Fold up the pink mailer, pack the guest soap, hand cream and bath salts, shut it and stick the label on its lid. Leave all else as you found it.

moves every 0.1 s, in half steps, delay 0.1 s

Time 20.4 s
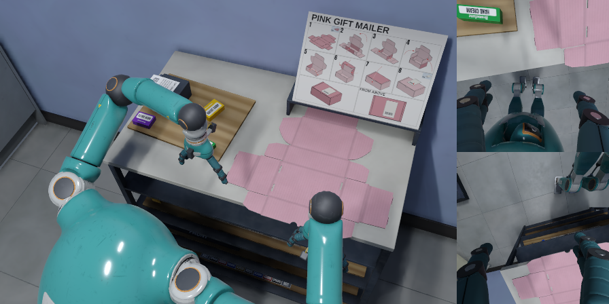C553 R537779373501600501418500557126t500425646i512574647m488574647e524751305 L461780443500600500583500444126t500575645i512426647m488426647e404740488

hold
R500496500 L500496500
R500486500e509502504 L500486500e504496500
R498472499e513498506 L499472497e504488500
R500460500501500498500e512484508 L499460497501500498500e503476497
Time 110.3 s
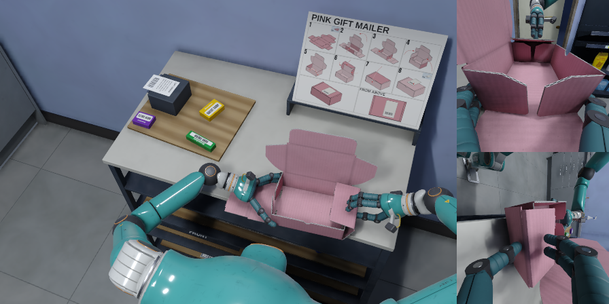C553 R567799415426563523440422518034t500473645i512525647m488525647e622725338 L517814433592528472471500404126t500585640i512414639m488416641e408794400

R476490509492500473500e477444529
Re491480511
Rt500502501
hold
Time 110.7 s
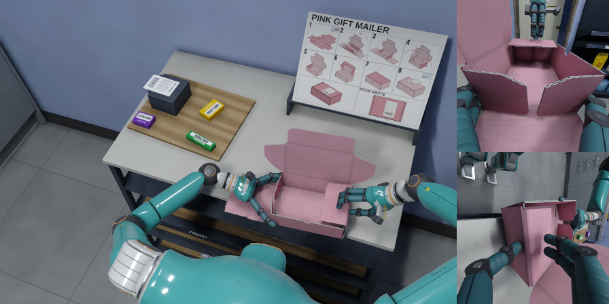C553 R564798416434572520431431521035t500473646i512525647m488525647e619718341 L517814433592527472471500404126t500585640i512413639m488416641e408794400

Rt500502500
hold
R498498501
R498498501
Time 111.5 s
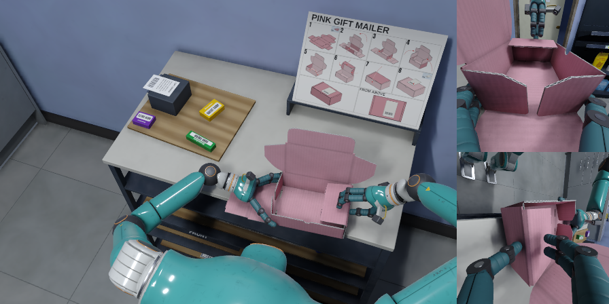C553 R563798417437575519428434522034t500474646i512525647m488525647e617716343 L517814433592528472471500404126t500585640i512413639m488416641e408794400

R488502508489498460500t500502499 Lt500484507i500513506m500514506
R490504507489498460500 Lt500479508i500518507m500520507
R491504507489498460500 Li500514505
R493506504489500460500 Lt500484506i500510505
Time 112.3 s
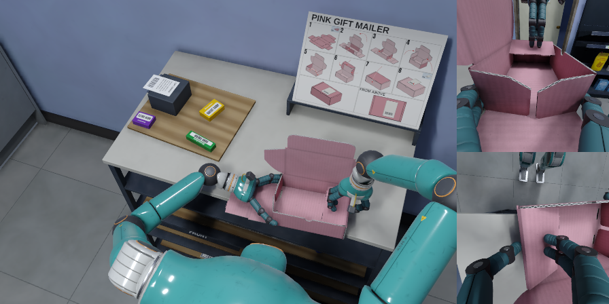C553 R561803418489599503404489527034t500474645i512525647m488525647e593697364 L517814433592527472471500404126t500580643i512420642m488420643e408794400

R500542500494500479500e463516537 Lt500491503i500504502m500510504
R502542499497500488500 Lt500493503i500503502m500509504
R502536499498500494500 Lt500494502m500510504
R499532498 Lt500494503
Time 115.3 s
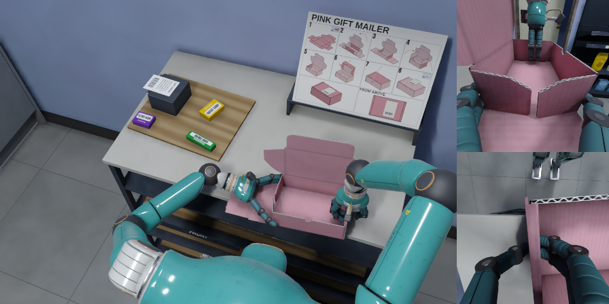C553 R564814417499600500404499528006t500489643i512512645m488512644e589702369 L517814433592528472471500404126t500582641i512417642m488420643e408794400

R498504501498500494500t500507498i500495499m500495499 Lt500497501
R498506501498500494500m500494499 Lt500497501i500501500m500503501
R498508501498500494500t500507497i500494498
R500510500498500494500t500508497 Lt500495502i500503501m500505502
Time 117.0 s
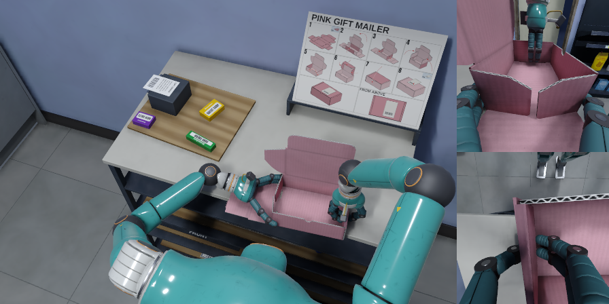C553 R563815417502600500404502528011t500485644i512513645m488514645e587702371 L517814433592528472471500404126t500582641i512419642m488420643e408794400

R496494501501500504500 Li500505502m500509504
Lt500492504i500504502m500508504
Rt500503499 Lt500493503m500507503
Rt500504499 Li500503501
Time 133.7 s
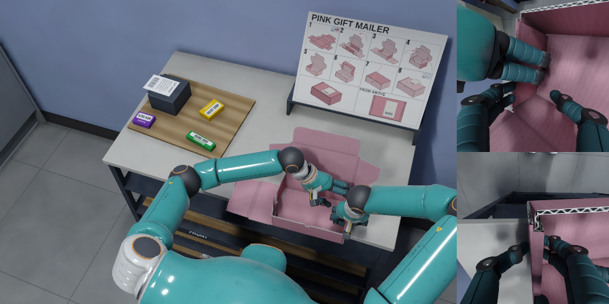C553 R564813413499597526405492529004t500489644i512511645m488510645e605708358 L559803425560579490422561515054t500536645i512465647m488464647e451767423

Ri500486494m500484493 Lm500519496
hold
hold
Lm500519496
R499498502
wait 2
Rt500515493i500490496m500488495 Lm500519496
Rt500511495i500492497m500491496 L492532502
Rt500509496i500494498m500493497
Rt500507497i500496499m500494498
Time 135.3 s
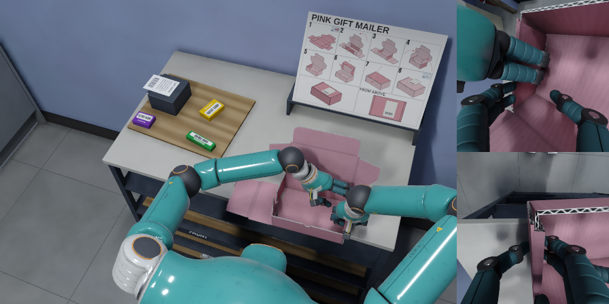C553 R564813413499597526405492529006t500488645i512511646m488511646e605708358 L559803425560579490422561515053t500536645i512466646m488465647e451767423

Rt500501500i500499500m500499500
Rt500499500i500501500m500501500
Rt500498500i500502500m500502500
Rt500497500i500504500m500503500
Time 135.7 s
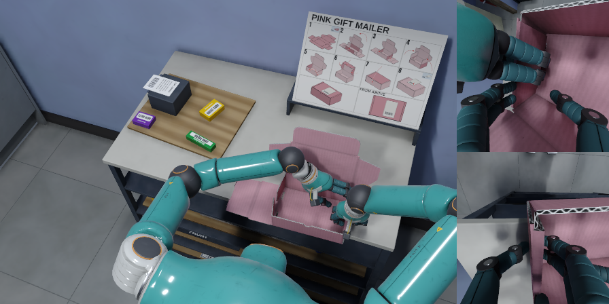C553 R564813413499597526405492529009t500486645i512512646m488512646e605708358 L559803425560579490422561515053t500536645i512466646m488465646e451767423

Rt500496500i500504500m500504500
Rt500490500i500509501m500510501
Ri500509501 Lm500520496
Rm500507500 Li500510500
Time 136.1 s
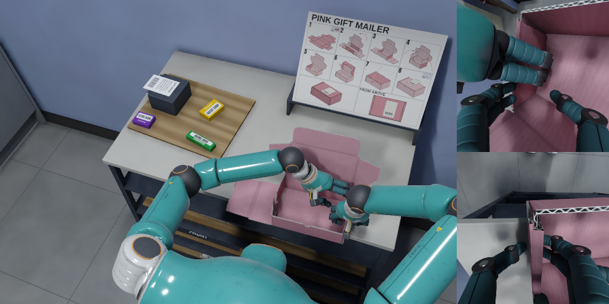C553 R564813413499597526405492529025t500477645i512520646m488520647e605708358 L559803425560579490422561515053t500536645i512466646m488465646e451767423

hold
Rm500502500
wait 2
Li500510500
hold
R502504501
hold
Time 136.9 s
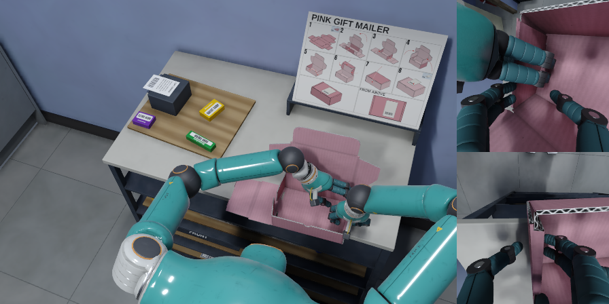C553 R564813413499597526405492529031t500475645i512523647m488523647e605708358 L559803425560579490422561515053t500536645i512466646m488465647e451767423

hold
Li500509500
hold
R501496502t500496500i500505500m500504500 Lm500521495
R498466492t500491500i500510500m500510500e518494476
R495434481m500509500e524478458
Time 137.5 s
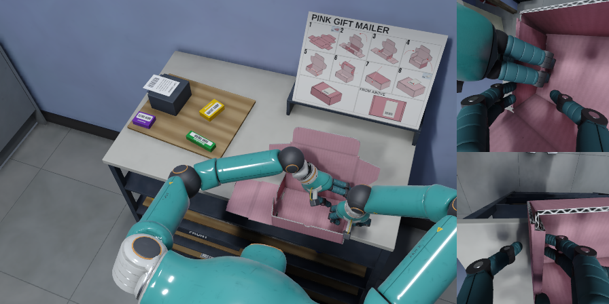C553 R564810412499597526405492529039t500471645i512528647m488527647e607707356 L559803425560579490422561515053t500536645i512466647m488465647e451768423

R495420474e516460454
R500424477497502503500e512460455
R521452479488514518500t500499500e527484447
R545476481481528535500e538506437
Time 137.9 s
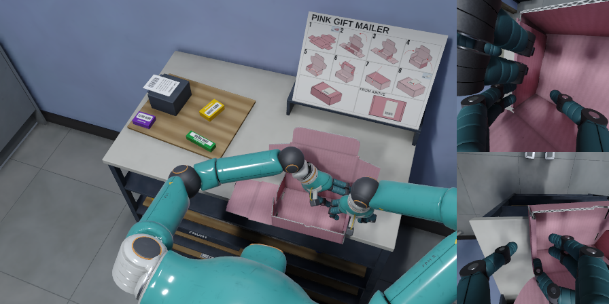C553 R565794407495597523407488533049t500466645i512533647m488533647e611700344 L559803425560579490422561515053t500536645i512466647m488465646e451768423

R557490482476534542500e539520439
R558498484476534542500e535528447
R553504487476534542500 Lm500521496
R545506491475536544500 Li500508500
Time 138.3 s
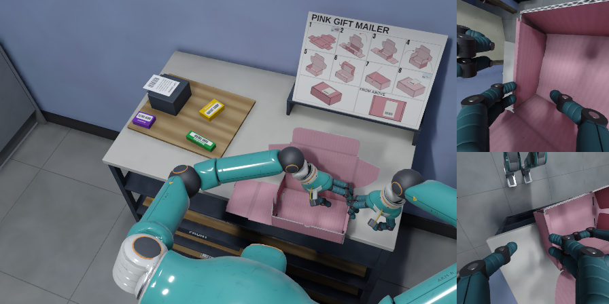C553 R576793403469594511426469559050t500466645i512533647m488533647e619706333 L559803425560579490422561515053t500536645i512466646m488466646e451768423

R533514499475536544500
R522520506476534542500
R515524510476534542500
R515524510476536542500
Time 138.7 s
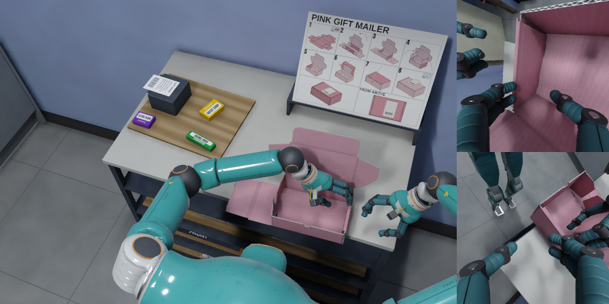C553 R581796403442581506457463582050t500466645i512533647m488533647e622716332 L559803425560579490422561515053t500536645i512466647m488465646e450768423

R517524508476536542500
R515524508476534542500 Li500508500
R511528509476534542500
R504528513476536542500
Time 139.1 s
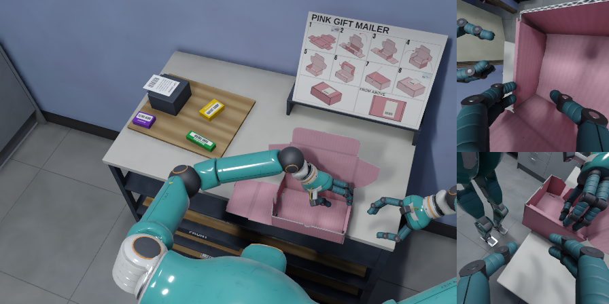C553 R583800405421560511491471595050t500466645i512533647m488533647e623728333 L559803425560579490422561515053t500536645i512466647m488465646e450768423

R492532517476536542500 Li500507500
R481536520478536541500
R477538521476536542500
R478536519478532539500
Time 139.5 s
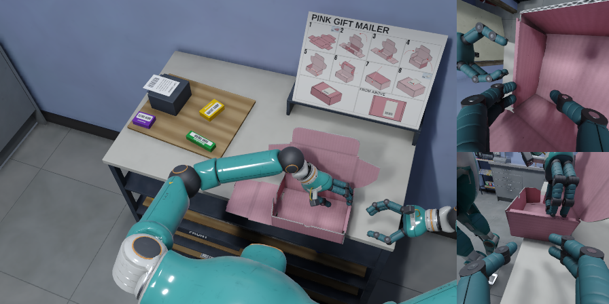C553 R580807409410536526524491597050t500466645i512533647m488533647e623741335 L559803425560579490422561515053t500536645i512466647m488465646e450768423

R487524512488520524500
hold
hold
R501502502500500500500
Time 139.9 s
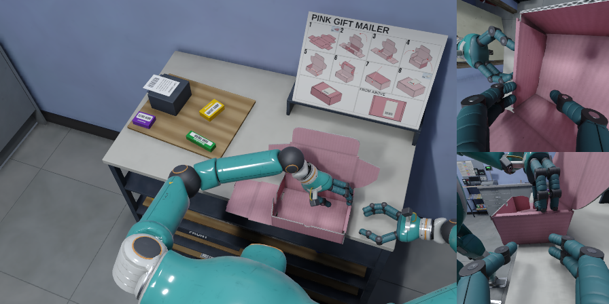C553 R578809410409528532533500594050t500466645i512533647m488533647e623746334 L559803425560579490422561515053t500536645i512466647m488465646e451768423

Rt500499500
Rt500489501i500510501m500511501
Rt500464500i500533500m500532500 Li500506500
Rt500446489i500552491m500552491
Rt500448481i500550485m500550485
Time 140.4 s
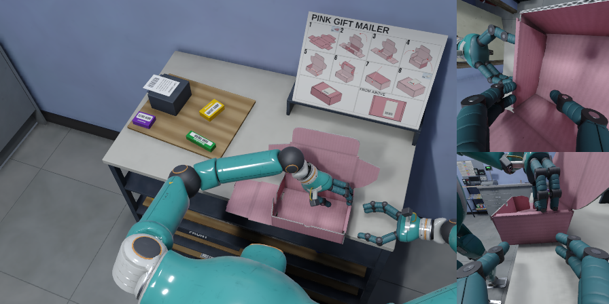C553 R578810410409528532533500594112t500433645i512563647m488563647e623746334 L559803425560579490422561515053t500536645i512466647m488465646e450768423

Rt500466481i500539481m500539481
Rt500483488m500522487
Rt500491493
hold
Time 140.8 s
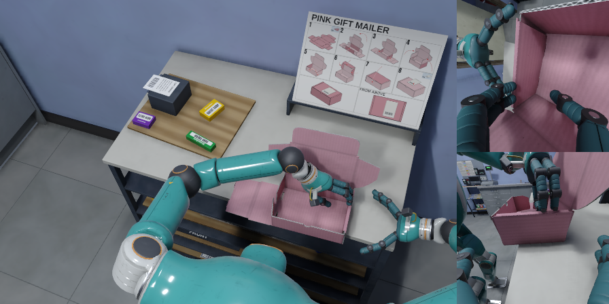C553 R578810410409528532533500594126t500400628i512601630m488602629e623746334 L559803425560579490422561515053t500536645i512466647m488465646e450768423

R499502502t500500499i500497502m500497502 Lm500522496
R478502510t500510508i500488508m500487508
R454504521t500512510i500487509
R441504527t500512510i500488508m500488508
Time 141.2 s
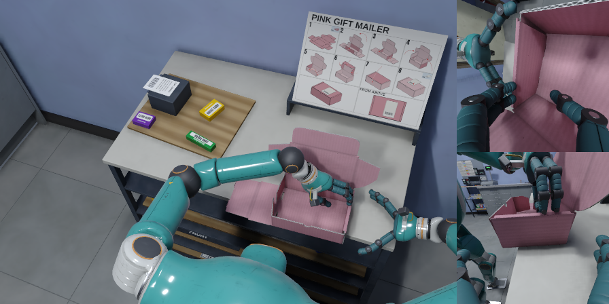C553 R573810412409528532533500594126t500406633i512592636m488592635e622746336 L559803425560579490422561515053t500536645i512466647m488465646e450768423

R439504527t500512509i500492505m500490507
R450502522t500506505i500492505m500494504 Li500506500
R467502516t500506504i500493504m500494504
R482500509t500505502i500495502m500497501
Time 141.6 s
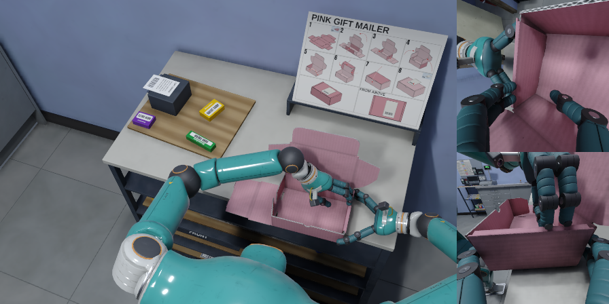C553 R563810416409528532533500594126t500413639i512586640m488584641e620747339 L559803425560579490422561515053t500536645i512466646m488466647e450768423

Rt500515507i500489505m500490504 Li500505500
Rt500524509i500483507m500484506
Rt500527510i500480508m500481507 Li500504500
Ri500481507
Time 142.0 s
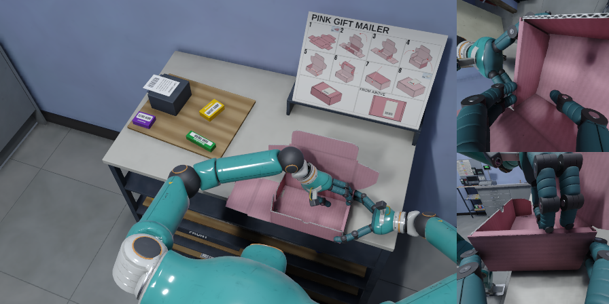C553 R562810417410528532534500594126t500419641i512582641m488580642e620747339 L559803425560579490422561515052t500536645i512467646m488467646e450768423

Ri500481507m500482506
Li500503501m500520497
Ri500483507
Li500502501
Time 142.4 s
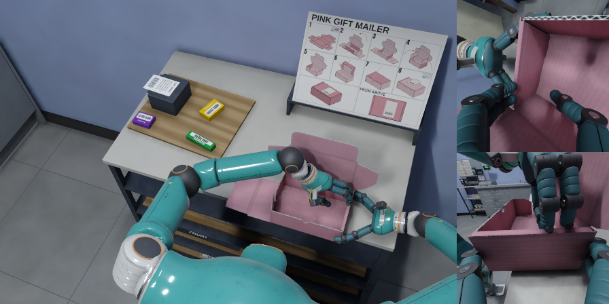C553 R562810417410528533534500594126t500419641i512581641m488579643e620747339 L559803425560579491422561515052t500536645i512467647m488466646e450768423

hold
Rt500520507i500485506m500486505 Lm500519497
R497502505t500508504i500494503m500494503 L498528499
R499502502t500499500i500501500m500501500 L498524499
R501502502t500498499i500502499m500502499 Li500502500
Rt500498498i500502498m500503498 L498524499i500501500
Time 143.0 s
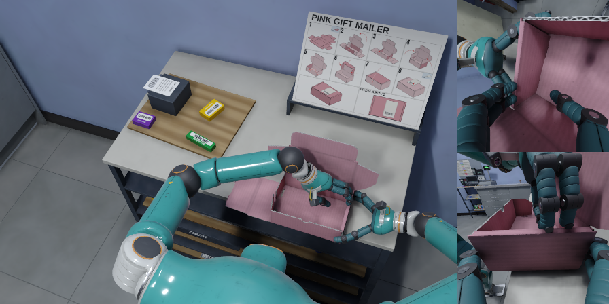C553 R562810417410528532534500594126t500415640i512584640m488581642e620747339 L559803425560580491422561515052t500536645i512467647m488467647e450767423

R517500495t500498497i500503497m500503497 Lm500518497
R538498487t500489491i500513493m500512493
R549498482t500488491i500512493m500513492 Li500500501
R550498480i500508495
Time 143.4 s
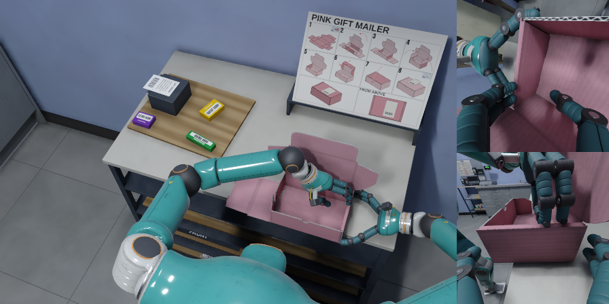C553 R568809414409528532533500594126t500407632i512594634m488591636e622746337 L559803425560580491422560515052t500536645i512467647m488467647e451767423

R554492479m500505497 Lm500517497
R556486478i500501499m500503498
R541490484 Li500499500
hold
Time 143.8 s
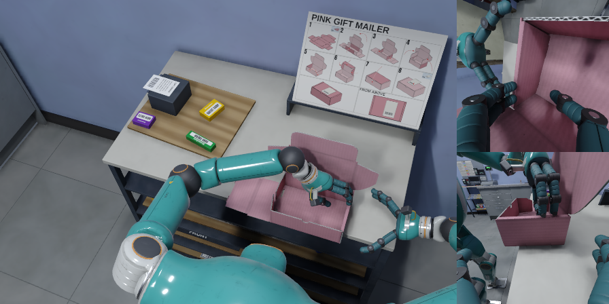C553 R579807410410528532533499594126t500403630i512596633m488596632e623744333 L559803425560580491422560515052t500536645i512466647m488467646e451767423

hold
Lm500517497
hold
Rt500502502i500499501m500498501 Lm500517498
Rt500508507i500492506m500492506
Rt500516512i500484511m500484511 Lm500516498
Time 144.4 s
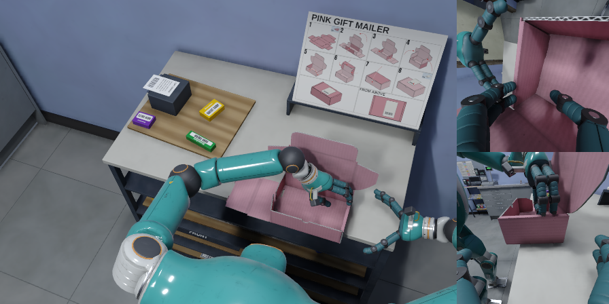C553 R579807410409528532533500594126t500404631i512595633m488595633e623744333 L559803425560580491422560515053t500536645i512465647m488466646e451767423

Rt500519513i500481512m500481512
Rt500515510i500485509m500485509
Rt500508505
Rm500496502
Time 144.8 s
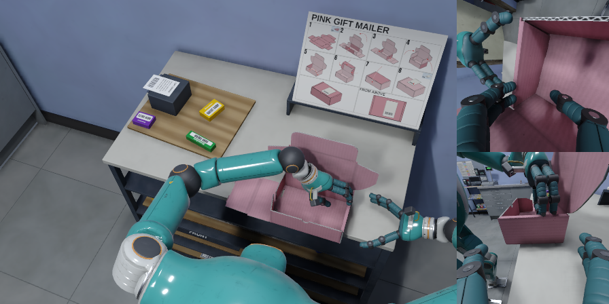C553 R579807410409528532533500594126t500423645i512577645m488577645e623744333 L559803425560580491422560515053t500536645i512465647m488466647e451767423

Li500501499
R502500501t500503500i500497500m500497500
R505492496506490490500t500511500i500489500m500489500
R508482492514480475500t500511500i500488500m500488500 Lm500516498
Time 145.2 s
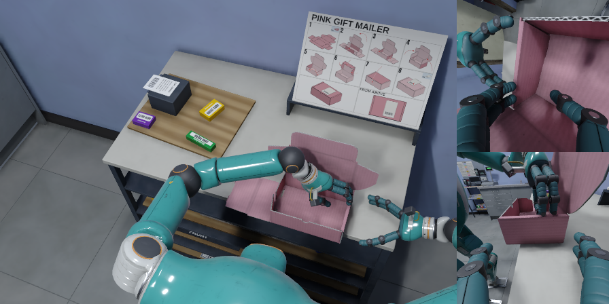C553 R580806409409530530530497595123t500429646i512570647m488570647e623743333 L559803425560580491422560515053t500536645i512465646m488466646e451767423

R507474490518474468500t500510500i500489500m500488500
R509474487518472468500t500507500i500489500m500489500 Li500501500
R507476488518472468500t500506500i500489500m500488500e499448502 Li500501501
R503478489518472468500t500506500i500489500m500488500 Lm500515498
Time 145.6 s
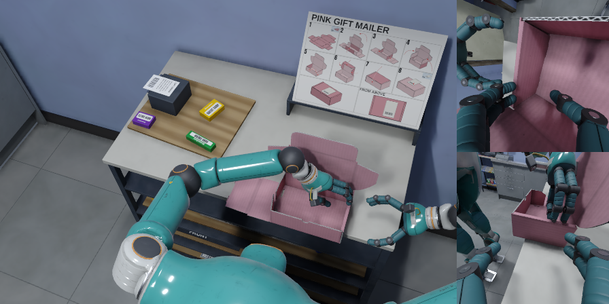C553 R581801406414548518508478597097t500441646i512555647m488554647e624732333 L559803425560580491422560515053t500536645i512465646m488466647e451767423

R498478492517472466500t500506500i500489500m500488500
R492482494517472466500t500507500i500489500m500488500
R488482495518472468500t500508500i500489500m500488500
R488484495518472468500t500509500i500489500m500488500
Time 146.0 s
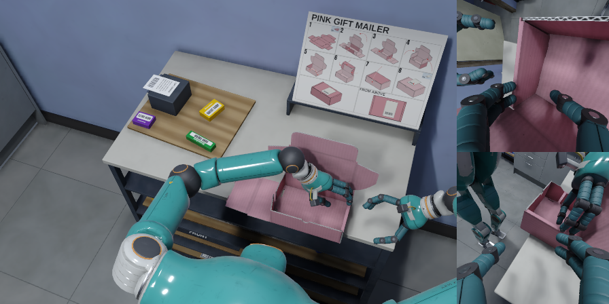C553 R580797404426567509480466592075t500449646i512542647m488540647e623723332 L559803425560580491422560515053t500536645i512465647m488466646e451767423

R488484495518472468500t500509500i500488500m500488500
R488484495518472468500t500509500i500488500m500488500
R488484495518472468500t500509500i500487500m500489500
R486484496518472468500t500511500i500494500m500495500
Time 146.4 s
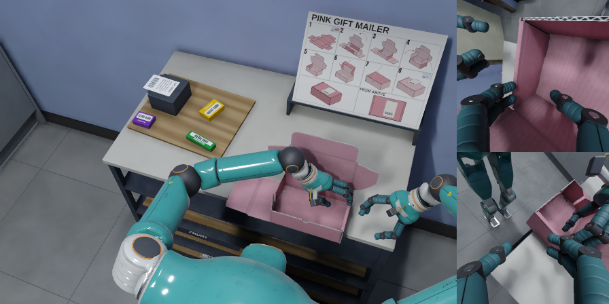C553 R577794402443582506453461579050t500460646i512528647m488526647e622714331 L559803425560580491422560515053t500536645i512465647m488466646e451767423

R481490497518472468500t500512500i500495500m500496500
R476494503518472468500t500513500
R471500506520472467500t500504499i500495499m500495499
R467504509520474467500t500503500i500499500m500499500 Li500502499
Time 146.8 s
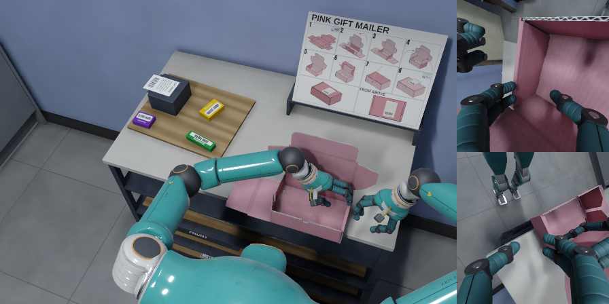C553 R572792402464593509428466561032t500473646i512523647m488522647e619707333 L559803425560580491422560515053t500536645i512465647m488466646e451767423

R465504510517474466500t500504500m500501500
R467504509517472466500t500504500i500501500
R474514511517476470500m500501500 Li500502500
R480526516514480477500 Lm500515498
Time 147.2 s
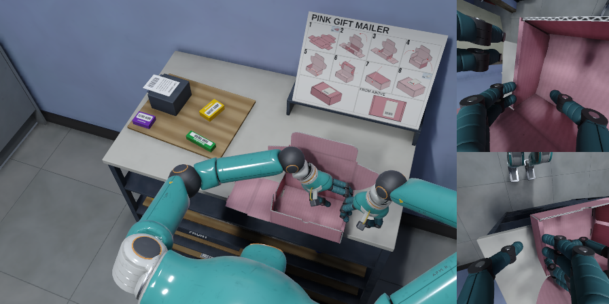C553 R565794404485597518411479541029t500476646i512522647m488522647e613701341 L559803425560580491422560515053t500536645i512465646m488466646e451767423

R486536518510486483500
R493540519505490488500e478506541
R497542519504492493500e481510536
R497542519505494495500
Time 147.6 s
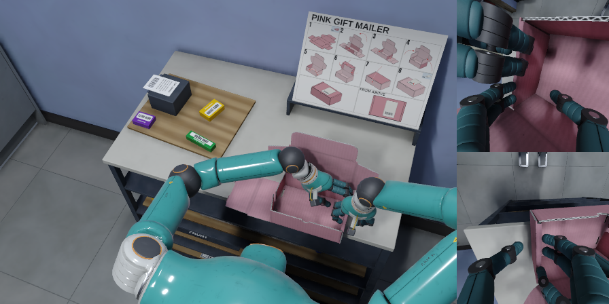C553 R563802408493597522406486532029t500476646i512522647m488522647e608702350 L559803425559580491422560515053t500536645i512465646m488466646e451767423

R498538515503498495500
R499536513501498498500
R499534513
R501532510
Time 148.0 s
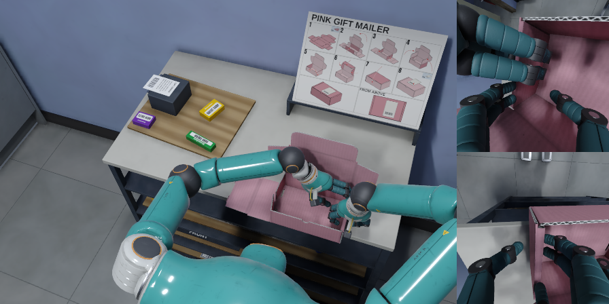C553 R563810411494597523405487530029t500476646i512522647m488522647e607707355 L559803425559580491421560515053t500536645i512465646m488466646e451767423

R500522506
R501508504
hold
Li500502500
Rt500503500i500497500m500498500 Li500502501
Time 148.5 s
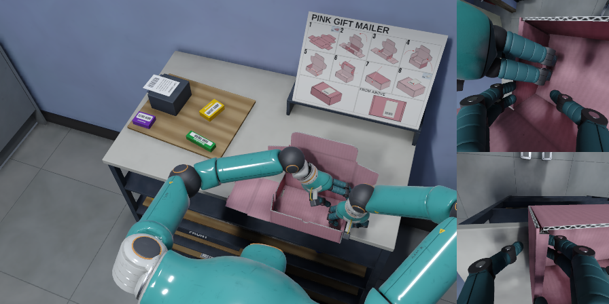C553 R562813412494597524405487530029t500476646i512522647m488522647e606708356 L559803425559580491421560515053t500536645i512465646m488466646e451767423

Rt500506500i500495500m500495500
Rt500506500i500495500
Rt500506500i500495500m500495500 Li500503500
Rt500506500i500495500m500495500
Rt500506500i500495500m500495500
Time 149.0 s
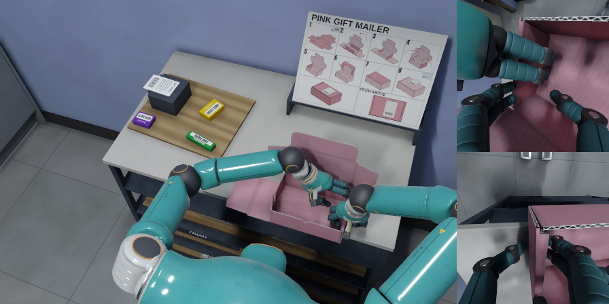C553 R562813412494597524405487530016t500483646i512517647m488517647e606708356 L559803425559580491421560515053t500536645i512465647m488466646e451767423

Rt500506500i500495500m500495500 Lm500515499
Rt500506500i500495500m500495500
R501502502t500500499i500494500m500495500
Ri500500499m500495500
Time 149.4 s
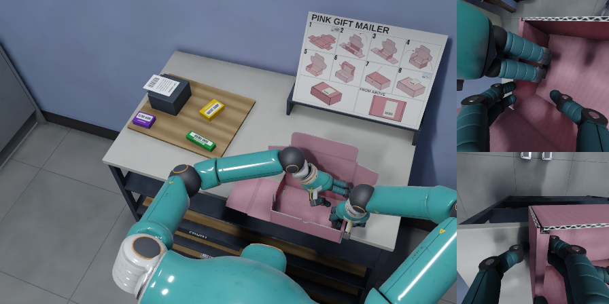C553 R563813412494597524405487530007t500488647i512512647m488512647e606708356 L559803425559580491421560515053t500536645i512465647m488466647e451767423

Rt500508497i500496498m500497498
Rt500515495i500493497m500494497 Li500503499m500515498
Rt500519492i500489495m500491495
Ri500488495m500489495
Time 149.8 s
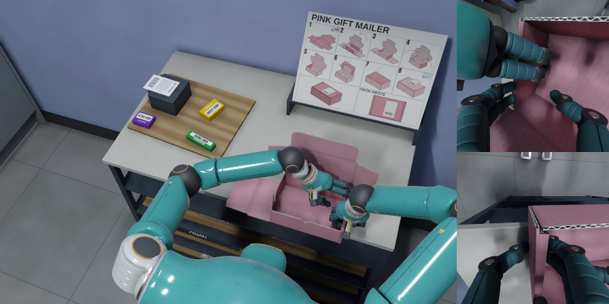C553 R563813412494597524405487530005t500489646i512511647m488511647e606708356 L559803425559580491421560515053t500536645i512466647m488466647e451767423

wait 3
Lm500514499
Li500502500
hold
hold
R501500502500500500500t500510496i500493497m500493497
Rt500502500i500499500m500499500
Rt500499500i500501500m500501500
R501502502t500498500i500502500m500502500
Rt500497499i500504499m500504499
Rt500493499i500506500m500506500
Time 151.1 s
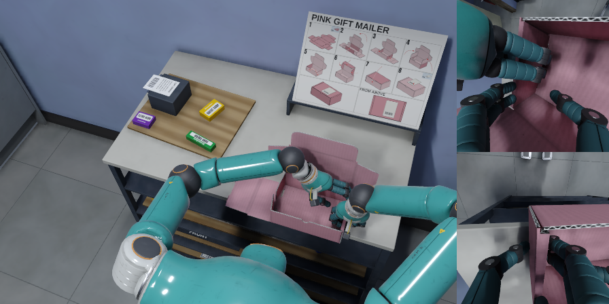C553 R562813412494597524405487530009t500486646i512513647m488513646e606708356 L559803425559580491421560515053t500536645i512466647m488466647e451767423

Rt500492499 Lm500514498
Rt500495499
Rt500499500m500502500
hold
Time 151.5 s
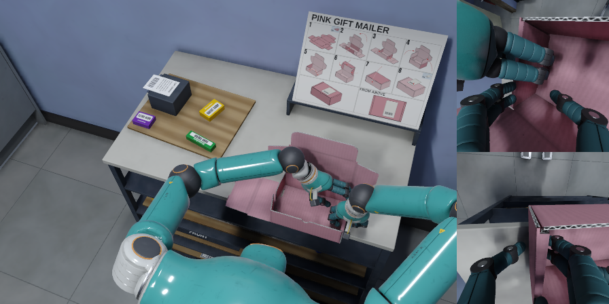C553 R562813412494597524405487530021t500480645i512518647m488518647e606708357 L559803425559580491421560515053t500536645i512466647m488466646e451767423

L498518501
L498508501
L499498498
L499488498
L499480498i500500501m500511499
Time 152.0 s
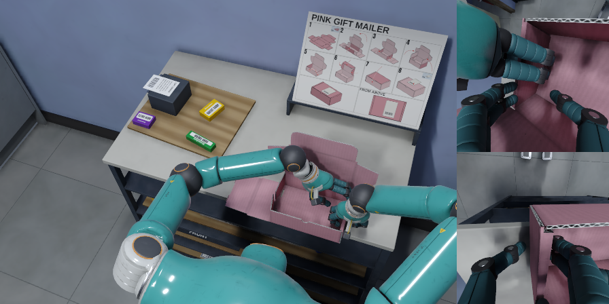C553 R563813412494597524405487530021t500481645i512519647m488518647e606708357 L559802425557581490420558514048t500536645i512467646m488473646e452766424

L500476500i500499500m500503500
L502480499i500498500m500491501
L502492499m500488501
hold
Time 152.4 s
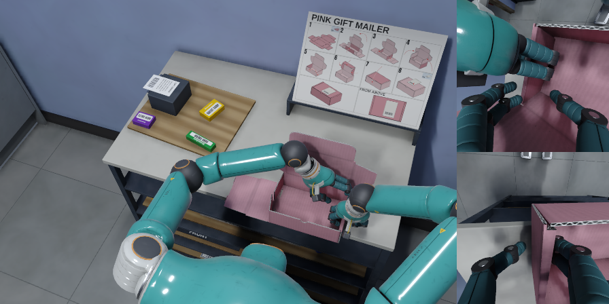C553 R563813412494597524405487530021t500481645i512519647m488518647e606708356 L559797425557582490419557514050t500536645i512466647m488471646e453763424

hold
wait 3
R499504498
hold
R499502498
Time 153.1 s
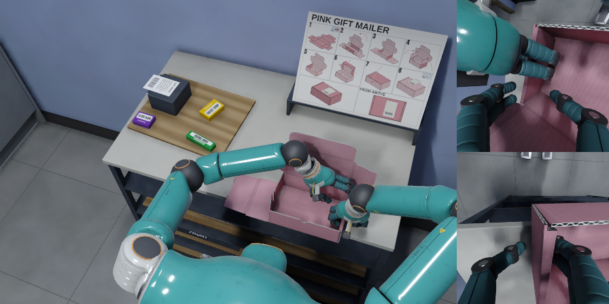C553 R563813412494597524405487530021t500481645i512519647m488518647e606708356 L559797425557582490419557514053t500536645i512465647m488466646e453763424

hold
hold
R498500501t500497500i500502500m500503500 L473470499498498499500t500498500i500503500m500502500
R496500501498500499500t500489500i500511500m500511500 L446436501493496496500t500490500i500505500m500505500
R493498504495502497500t500481500i500519500m500519500 L427432506487494491500t500495500i500505500
